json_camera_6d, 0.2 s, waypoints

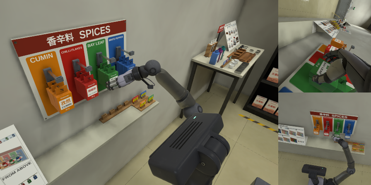R -114 -39 784, -64 9 76, -67 41 -61, 62, tips 13 3 104, 18 78 105, 3 77 105, -10 77 102. Base. Camera 1522, 4 -81 -58
{"arm": {"position": [-0.114, -0.039, 0.784], "rotation": [0.375, 0.905, 0.201, -0.672, 0.414, -0.614], "gripper": 0.062, "thumb": [0.013, 0.003, 0.104], "index": [0.018, 0.078, 0.105], "middle": [0.003, 0.077, 0.105], "ring": [-0.010, 0.077, 0.102]}, "base": [0.000, 0.000, 0.000]}

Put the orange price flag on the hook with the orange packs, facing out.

{"arm": {"position": [-0.073, -0.016, 0.754], "rotation": [0.375, 0.905, 0.200, -0.672, 0.414, -0.614], "gripper": 0.075, "thumb": [0.013, -0.004, 0.104], "index": [0.018, 0.083, 0.105], "middle": [0.003, 0.082, 0.105], "ring": [-0.010, 0.083, 0.102]}, "base": [0.000, 0.000, 0.000]}
